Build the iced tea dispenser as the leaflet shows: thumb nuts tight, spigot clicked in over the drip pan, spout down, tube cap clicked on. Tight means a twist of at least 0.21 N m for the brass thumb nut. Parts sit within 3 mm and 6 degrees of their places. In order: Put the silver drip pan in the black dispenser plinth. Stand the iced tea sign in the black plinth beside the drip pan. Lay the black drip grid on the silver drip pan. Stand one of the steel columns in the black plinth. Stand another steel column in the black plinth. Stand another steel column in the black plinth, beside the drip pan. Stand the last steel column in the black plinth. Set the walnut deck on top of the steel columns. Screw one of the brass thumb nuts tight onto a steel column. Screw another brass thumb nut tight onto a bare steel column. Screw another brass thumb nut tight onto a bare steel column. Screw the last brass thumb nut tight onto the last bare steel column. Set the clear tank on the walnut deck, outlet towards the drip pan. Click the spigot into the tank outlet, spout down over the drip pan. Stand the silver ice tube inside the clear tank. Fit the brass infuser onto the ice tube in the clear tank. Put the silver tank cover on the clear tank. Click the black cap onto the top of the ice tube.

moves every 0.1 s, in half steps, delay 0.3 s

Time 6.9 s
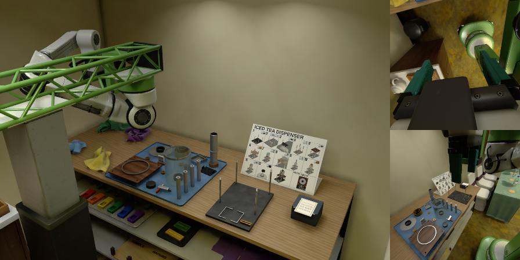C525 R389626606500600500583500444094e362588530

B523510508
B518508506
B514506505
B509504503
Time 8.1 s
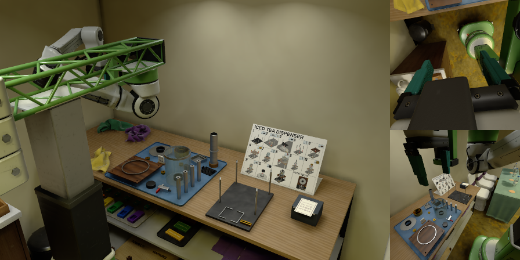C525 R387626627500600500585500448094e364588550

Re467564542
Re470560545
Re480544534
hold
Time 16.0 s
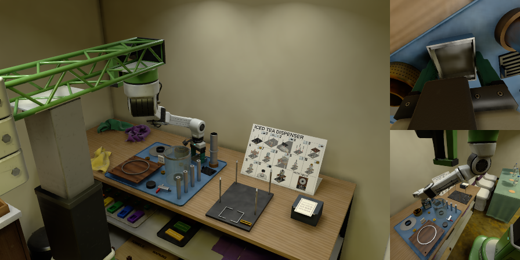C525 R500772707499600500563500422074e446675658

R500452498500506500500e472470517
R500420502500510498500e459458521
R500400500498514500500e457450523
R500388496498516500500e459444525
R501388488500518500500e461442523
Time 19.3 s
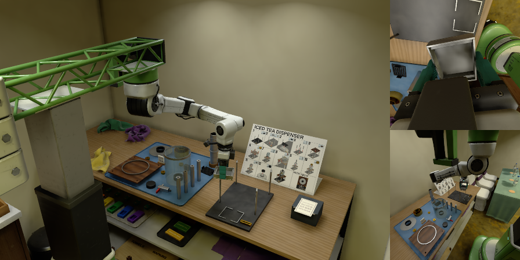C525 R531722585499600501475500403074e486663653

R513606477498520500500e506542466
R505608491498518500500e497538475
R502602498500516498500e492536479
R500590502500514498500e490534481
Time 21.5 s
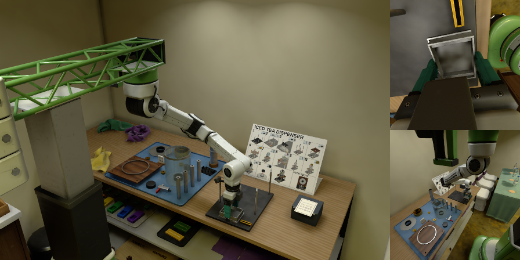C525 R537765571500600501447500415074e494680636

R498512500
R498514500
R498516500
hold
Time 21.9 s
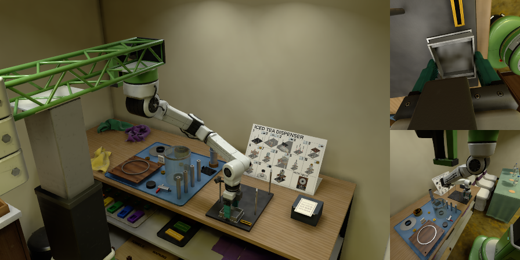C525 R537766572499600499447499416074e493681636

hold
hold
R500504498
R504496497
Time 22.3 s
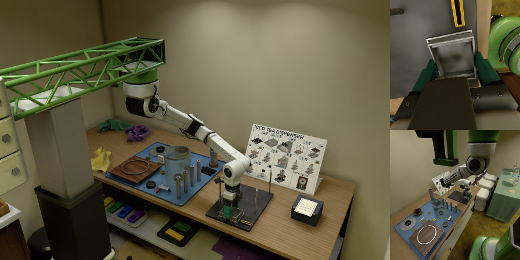C525 R537767572499600499447498415074e493681636

R505490495
R507486495
R507488495
R504492498500500498500
hold
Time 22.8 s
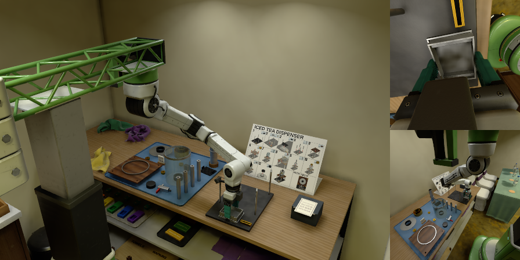C525 R537766571498600501447500415074e494681636

hold
hold
R496504503502500498500
R491508505504500498500
R492512503
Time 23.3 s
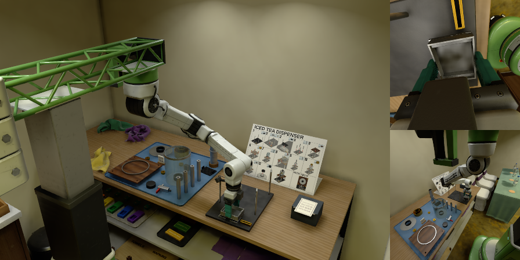C525 R538764571500600500447500415074e494680636

R496512502
R500506502
hold
R500504502
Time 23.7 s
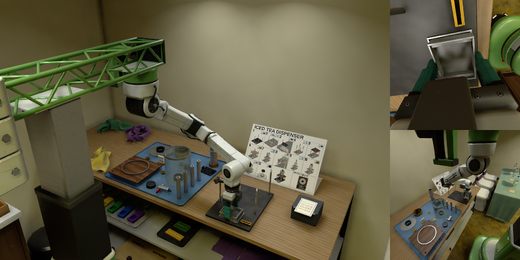C525 R537766572500600502447502415074e494681636

hold
R498504502
hold
R498504500
hold
R500504498
hold
R502504498
R502504500
R502504502
R502504504
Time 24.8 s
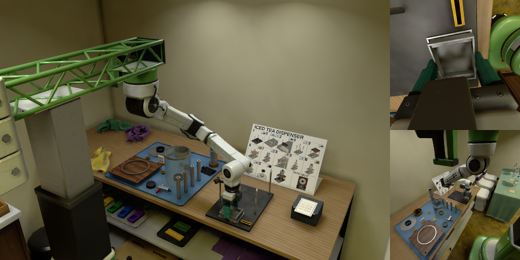C525 R537766572500600502447501415074e493681636

R500504504
R498504504
hold
R496504502
R498504500
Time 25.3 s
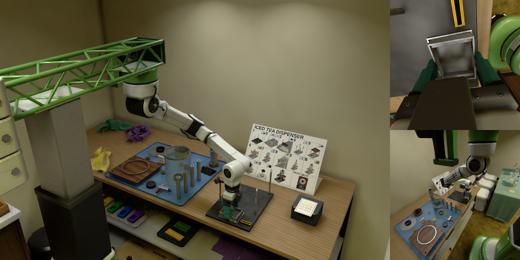C525 R537766572500600501447501415074e493681636

R498504498
R500504496e509496495
R502504496
R502504500
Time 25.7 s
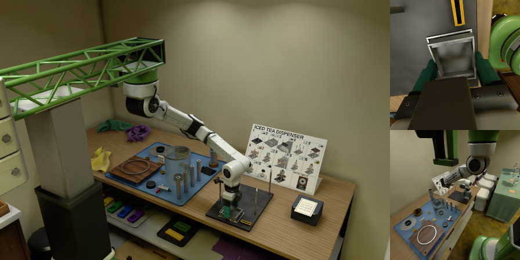C525 R537766572500600502447501415074e493681636

hold
R500504504
hold
hold
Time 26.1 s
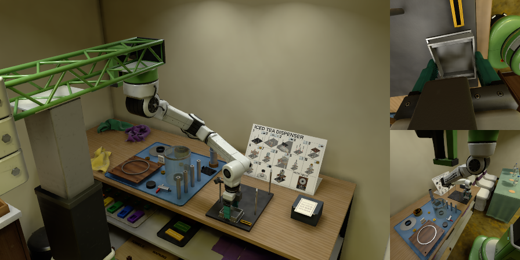C525 R537766571500600501447501415074e494680636

R500508502
R500512502
R500514502
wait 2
R502504500
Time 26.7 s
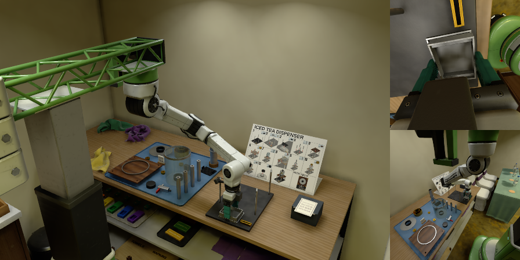C525 R537766571500600501447500415074e494680636

R504498498
R506492499
R508488497
R506488497
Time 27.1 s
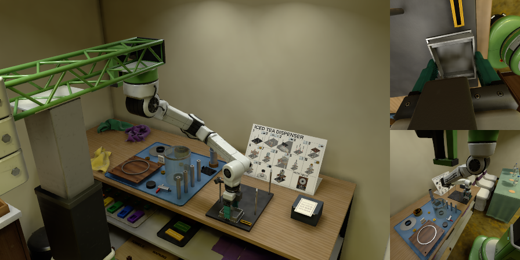C525 R537766571500600501447501415074e494680636

R502492498
hold
hold
hold
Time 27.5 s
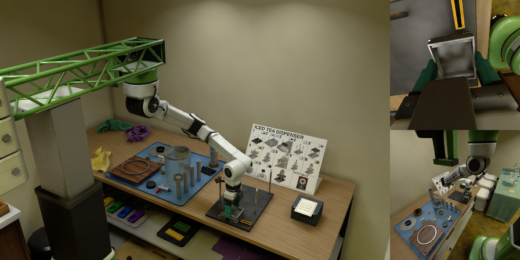C525 R538765571500600502447502415074e495680635

R496504503502500500500
R491510507
R493512505
R498510502
R500506500
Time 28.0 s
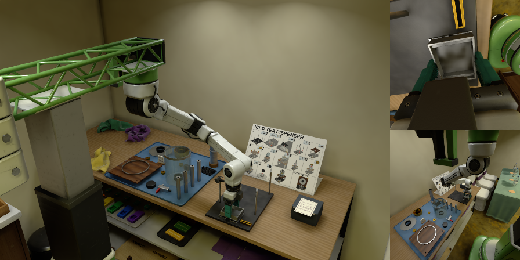C525 R538765571500600503447503415074e495680635

hold
R500504502
R498504502
hold
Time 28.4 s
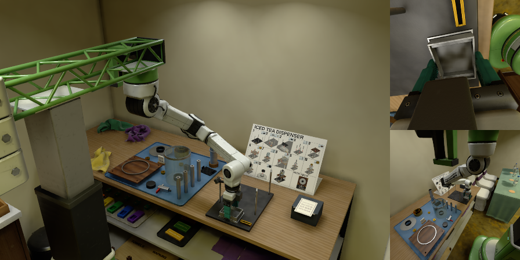C525 R537766572500600502447502415074e494680636

R496504500
hold
R498504498
R500504496
R502504496
hold
R504504500
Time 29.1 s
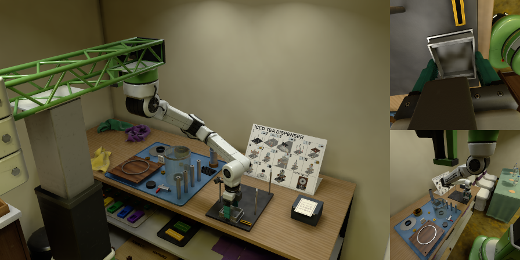C525 R537766572500600502447502415074e494680636

R503504504
R501504506
R499504506
R496504503
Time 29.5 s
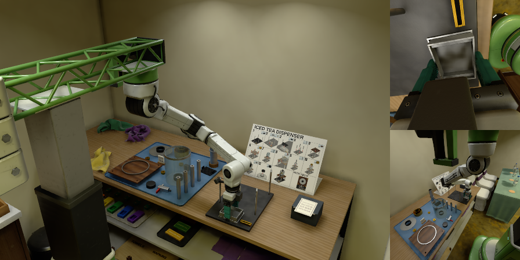C525 R537766572500600502447502415074e494681636

R496504502
R496504500
R497504496
hold
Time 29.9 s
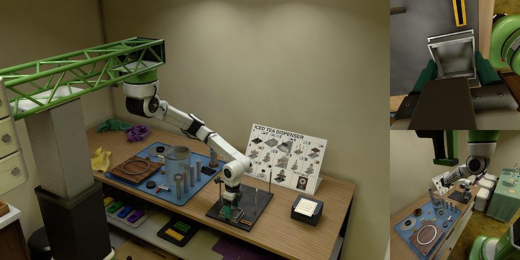C525 R537766572500600502447502415074e494681636

R501504494
hold
R502504500
hold
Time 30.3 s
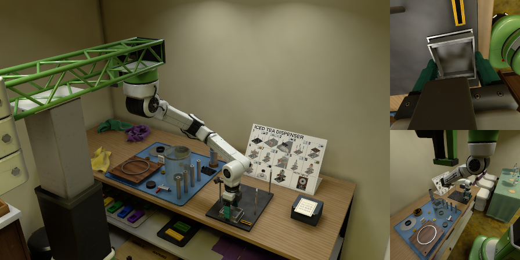C525 R537766572500600503447502415074e494681636

R500504504
hold
R500504502
hold
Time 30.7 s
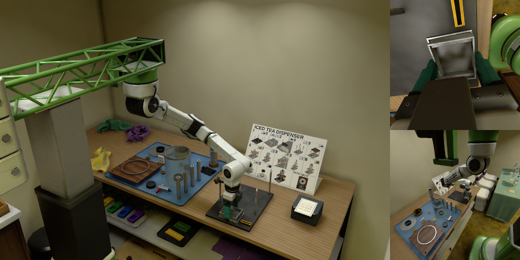C525 R537766572500600502447502415074e494681635

hold
R500510502
R500514502
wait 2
R502506500
R504498498
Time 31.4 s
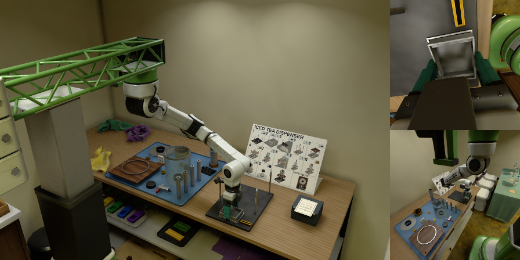C525 R537766572500600501447501415074e493681636

R506492497e515490496
R506488497
R506488497
R502492498
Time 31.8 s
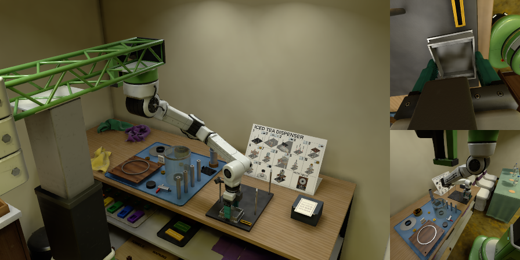C525 R538766572500600503447502415074e494681635

hold
hold
hold
R496504502
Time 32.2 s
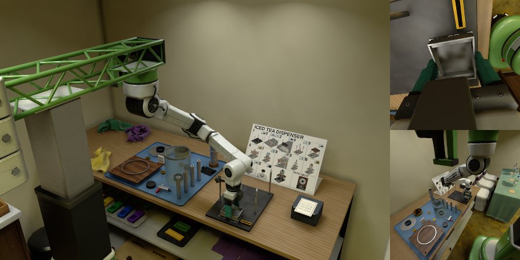C525 R539764571500600503447503415074e495679635

R491510505
R492512503
R498510502
hold
R502506502
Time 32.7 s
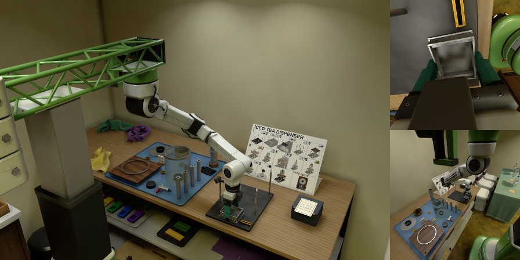C525 R537766572500600503447503415074e495680636

hold
R500504504
R498504502
R496504502
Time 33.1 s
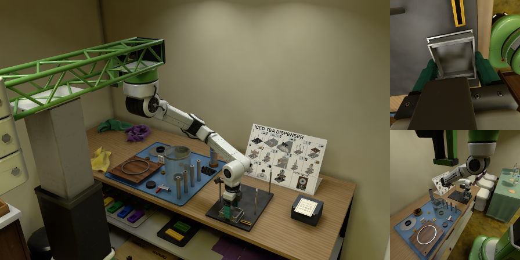C525 R537766572500600502447501415074e494680636

R496504498
R498506496
R501506494
R502506496
R504506498
